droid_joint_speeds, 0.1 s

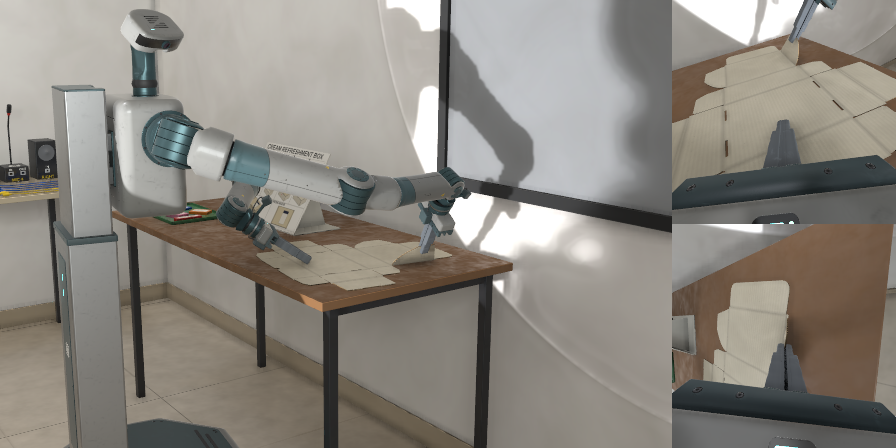R joints 70 19 -61 42 94 -76 14, 813 -134 51, 6 57 -82, 2 -82 -57, 2. L joints 68 21 -117 133 -3 -97 106, 505 16 19, 79 -21 -57, -26 -97 0, 0. Torso joints 655. Base. Camera -464 -2239 652, 42 88 -21, 90 -43 0

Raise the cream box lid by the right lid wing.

[-0.31, 0.54, 0.21, 1.12, 0.01, 0.48, 0.20, 1.00, 0.00, -0.01, 0.00, 0.00, 0.00, -0.01, 0.00, 1.00, -0.001, 0.000, 0.000, 0.00]
